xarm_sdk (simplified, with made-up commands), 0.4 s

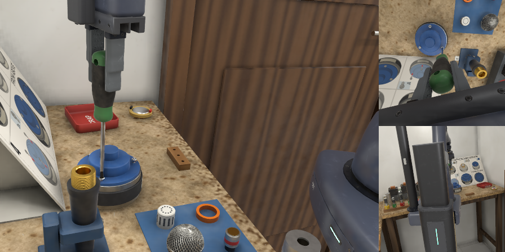R 518 1 221, 0 0 -100, -71 70 0, 33. Camera 401 495 392, -1 -91 -42, -99 -3 11
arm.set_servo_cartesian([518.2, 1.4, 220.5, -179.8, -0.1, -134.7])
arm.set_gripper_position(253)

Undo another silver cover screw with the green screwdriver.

arm.set_servo_cartesian([520.0, 1.9, 218.1, -180.1, -0.1, -104.6])
arm.set_gripper_position(181)
